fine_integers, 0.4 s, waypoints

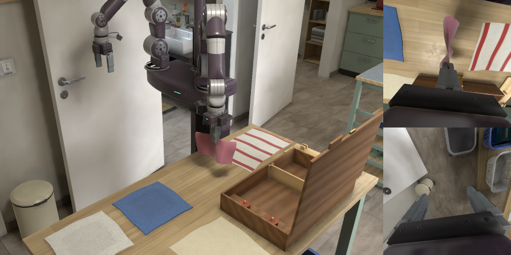R 327 -252 334, 0 0 -100, 0 100 0, 94. L 244 404 177, 1 1 -100, -100 5 -1, 2. Base. Camera 1235 1313 953, -61 -64 -47, -73 69 0
32685,-25172,33439,3,-31399,1,9400,24394,40365,17662,-21630,22653,14,237,0,0,0

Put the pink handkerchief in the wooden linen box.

32670,-25150,33449,2,-31397,11,9400,15956,53880,19644,-22089,22242,75,210,-9,-1,1
